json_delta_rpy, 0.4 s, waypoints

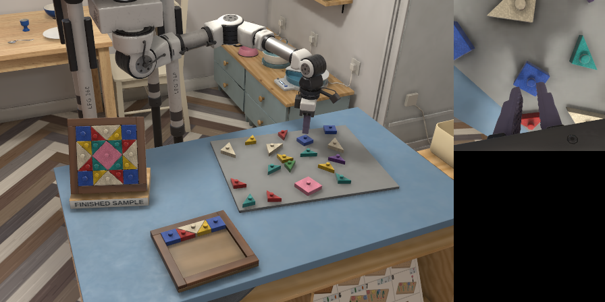R 519 491 64, 0 0 -100, 81 -59 0, 20. Base. Camera 1786 -342 936, -77 33 -54, 39 92 1

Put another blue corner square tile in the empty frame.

{"arm": {"position": {"x": 3.3, "y": 0.0, "z": -28.5}, "rotation": {"roll": -0.1, "pitch": 0.0, "yaw": 0.0}}, "base": {"forward": 0.0, "left": 0.6, "turn_left": 0.0}}
